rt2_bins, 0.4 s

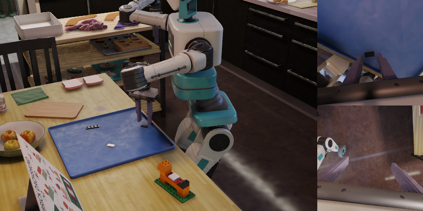R 170 -603 977, 0 0 -100, 0 -100 0, 128. L 282 97 798, 0 0 -100, 86 -51 0, 43. Base. Camera 336 1656 1682, -7 -88 -46, -100 9 -2

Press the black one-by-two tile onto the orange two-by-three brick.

0 128 128 128 128 128 128 0 128 128 114 128 128 127 169 128 128 128
